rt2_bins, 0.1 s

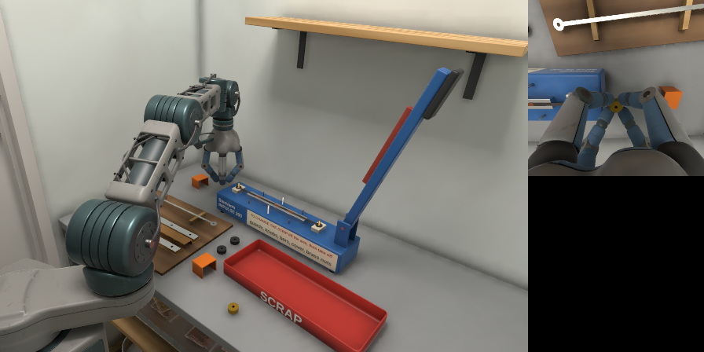R 675 103 84, 0 -1 -100, 75 66 0, 17, tips 0 -18 157, 18 0 157, 0 18 157, -18 0 157. Base. Camera -69 -572 587, 74 51 -44, 60 -80 6

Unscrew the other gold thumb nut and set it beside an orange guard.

0 129 139 116 128 128 128 251 128 128 128 128 128 128 128 128 128 128 128 128 128 128 128
